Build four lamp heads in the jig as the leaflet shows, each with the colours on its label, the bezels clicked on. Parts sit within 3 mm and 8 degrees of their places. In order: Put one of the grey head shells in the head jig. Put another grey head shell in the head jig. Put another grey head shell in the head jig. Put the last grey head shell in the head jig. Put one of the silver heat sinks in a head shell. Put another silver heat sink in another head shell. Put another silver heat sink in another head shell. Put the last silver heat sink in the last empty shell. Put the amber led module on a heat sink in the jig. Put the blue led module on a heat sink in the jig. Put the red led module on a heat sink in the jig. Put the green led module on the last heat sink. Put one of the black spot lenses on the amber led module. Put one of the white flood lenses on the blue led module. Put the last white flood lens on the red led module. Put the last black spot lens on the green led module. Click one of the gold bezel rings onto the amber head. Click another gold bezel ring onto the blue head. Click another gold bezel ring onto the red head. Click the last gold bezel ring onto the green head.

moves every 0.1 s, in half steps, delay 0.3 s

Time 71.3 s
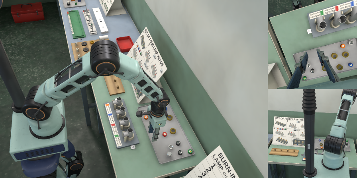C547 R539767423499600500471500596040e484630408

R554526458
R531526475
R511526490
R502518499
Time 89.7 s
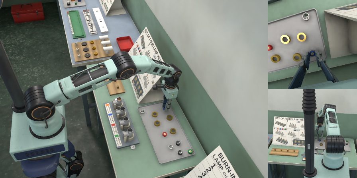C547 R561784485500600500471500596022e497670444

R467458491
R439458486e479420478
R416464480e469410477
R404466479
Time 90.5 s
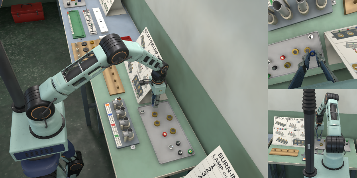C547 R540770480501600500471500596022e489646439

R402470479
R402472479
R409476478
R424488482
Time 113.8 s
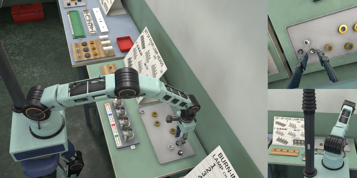C547 R573779426500600500471500596040e502661409

R501508498
hold
hold
R498500499500500500473
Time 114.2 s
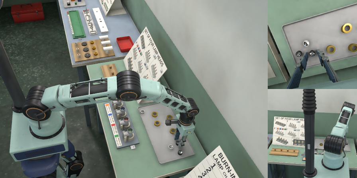C547 R573784426500600500471500596040e503664410

hold
R500500500
hold
hold
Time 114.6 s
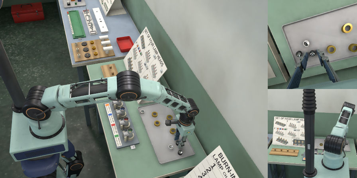C547 R573784426500600500471500596031e503664410

hold
hold
hold
R500490500
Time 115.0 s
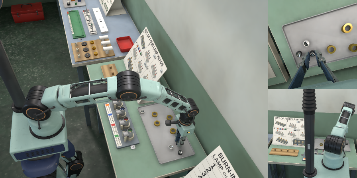C547 R573784426500600500471500596023e503664410

R498476501
R489462510
R474456520
R449462538
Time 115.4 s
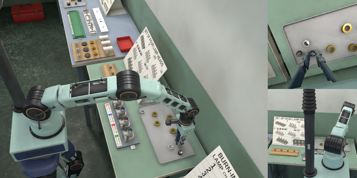C547 R573782426500600500471500596023e503664410

R428470556
R417476563
R417478563
R419480564e466452526
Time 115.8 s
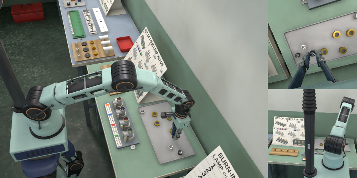C547 R565774432500600500471500596023e499654411

R419480564
R417478563
R418478561
R418480561
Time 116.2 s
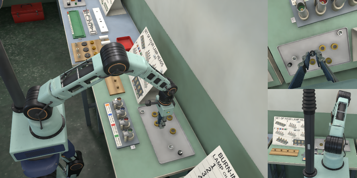C547 R546769446501600500472500596023e491640418

R418480561
R417480563
R417480563
R417482563
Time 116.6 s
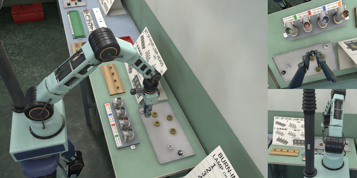C547 R528765460501600500471500596023e482631426

R418484561
R416486561
R420488560
R433498551
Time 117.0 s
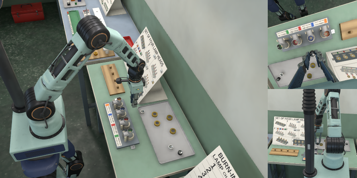C547 R510761474500600500472500596023e472624434

R451506539
R472516522
R488520507
R498516501
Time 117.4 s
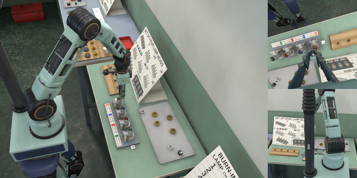C547 R494759486500600500471500596023e463621442

R500508500
hold
hold
hold
